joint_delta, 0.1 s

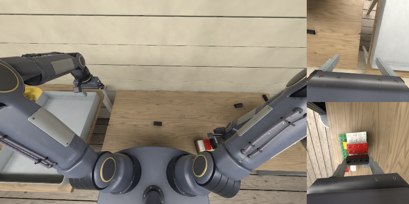R joints 19 27 -30 137 -11 5 50, 228 -366 118, 0 0 -100, 99 10 0, 62. L joints 1 18 -14 98 -17 60 -6, 437 344 307, 0 0 -100, 0 100 0, 110. Torso joints 574. Base. Camera 43 1 836, 55 1 -83, 2 -100 0

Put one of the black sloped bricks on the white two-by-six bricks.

R507506505496501497499490 B500500500
